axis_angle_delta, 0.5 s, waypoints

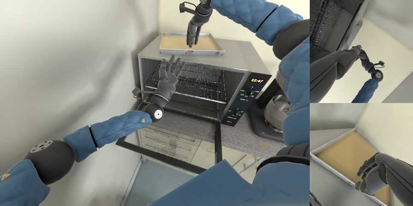R 615 -487 1347, 0 0 -100, 86 -51 0, 15, tips 16 31 123, 25 63 124, 6 62 125, -14 63 121. L 455 -301 1375, 1 -46 89, -74 59 32, 26, tips 57 -103 74, 33 -139 101, 6 -153 101, -22 -145 97. Camera 95 -39 1560, 65 -31 -69, -43 -90 0

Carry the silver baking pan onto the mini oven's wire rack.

right position: -0.2 0.1 -2.3; rotation: 0.12 0.03 -0.99 0.4; gripper: 1.5; thumb: 0.0 0.0 0.0; index: 0.0 0.0 0.0; middle: 0.0 0.0 0.0; ring: 0.0 0.0 0.0
left position: 4.4 3.3 -4.3; rotation: -0.56 0.82 0.09 15.4; gripper: 2.6; thumb: 0.0 0.0 0.0; index: 0.0 0.0 -0.1; ring: 0.0 0.0 0.0
